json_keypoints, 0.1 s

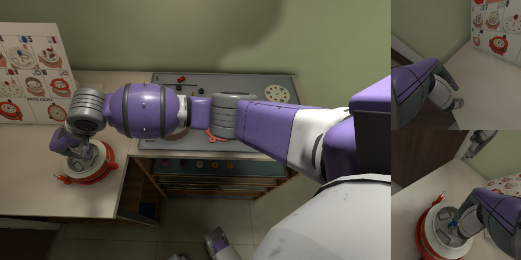R 460 150 48, 1 3 -100, 47 88 3, 4, tips 15 33 125, 16 60 126, 7 44 66, -10 42 59. L 511 364 134, 0 0 -100, -71 -71 0, 9, tips 15 -29 124, 15 -64 125, 7 -43 74, -10 -40 66. Base. Head -29 60. Camera 130 -33 533, 44 -25 -86, -49 -87 0
{"right": {"points": [458.8, 146.2, 167.8, 454.6, 138.9, 47.4, 465.9, 160.4, 48.2], "thumb": [15.2, 32.5, 124.7], "index": [15.6, 59.7, 125.9], "middle": [6.7, 43.9, 66.0], "ring": [-10.3, 41.9, 58.7]}, "left": {"points": [511.1, 363.8, 253.6, 500.9, 353.5, 133.6, 521.8, 374.3, 133.6], "thumb": [14.8, -29.1, 124.0], "index": [15.2, -64.0, 125.4], "middle": [6.7, -43.1, 73.8], "ring": [-9.9, -40.0, 66.0]}, "base": [0.0, 0.0, 0.000], "head": [-0.510, 1.041]}

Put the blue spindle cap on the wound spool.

{"right": {"points": [458.6, 146.1, 164.1, 455.5, 140.7, 43.9, 464.8, 158.4, 44.5], "thumb": [15.3, 36.2, 123.6], "index": [15.6, 56.5, 124.7], "middle": [6.7, 44.0, 69.3], "ring": [-10.3, 41.1, 61.6]}, "left": {"points": [511.1, 363.6, 253.5, 500.9, 353.7, 133.4, 521.4, 374.2, 133.5], "thumb": [14.9, -29.0, 124.0], "index": [15.2, -63.5, 125.4], "middle": [6.7, -43.2, 73.6], "ring": [-9.9, -40.0, 65.8]}, "base": [0.0, 0.1, 0.000], "head": [-0.511, 1.040]}
